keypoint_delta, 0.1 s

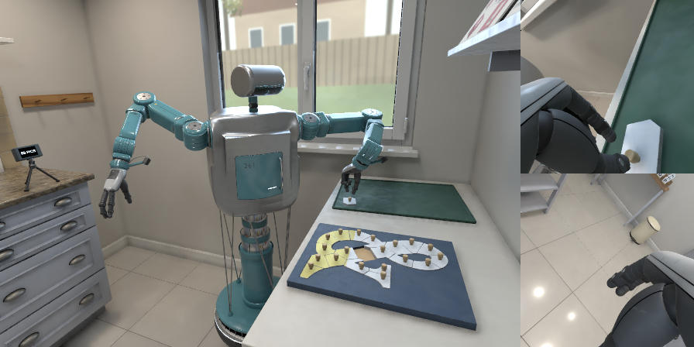R -524 405 1017, -1 100 5, -23 5 -97, 96, tips 15 -12 123, 21 106 124, 4 106 125. L 370 459 1243, 0 100 0, 50 0 -87, 8, tips 15 -30 125, 15 -64 125, 7 -43 74. Base. Camera 527, -1 28 96, 100 4 0

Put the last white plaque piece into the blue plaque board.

R500500500 L500509500502501496498501504t500500500i500500500m500500499 B500500500
